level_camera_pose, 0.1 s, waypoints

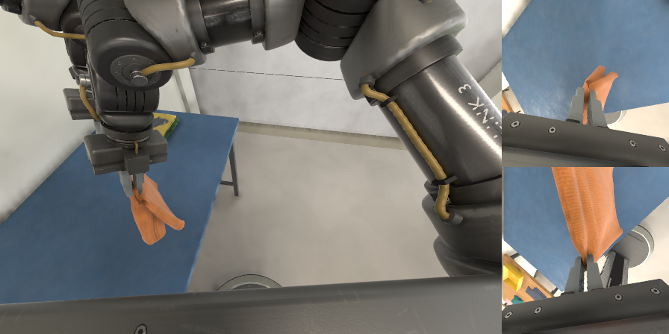R -241 327 194, -31 91 -26, 70 41 59, 7. L -357 327 330, -31 91 -26, 70 41 59, 8. Base. Head -3 53. Camera 1446, 0 80 61, 100 0 0
R440582299469591474570541559007 L411582333469591474570541559008 B500500500 E500500

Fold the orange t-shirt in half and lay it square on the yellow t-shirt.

R440582298469592475570540559007 L410582332469591473569541560006 B500500448 E496499
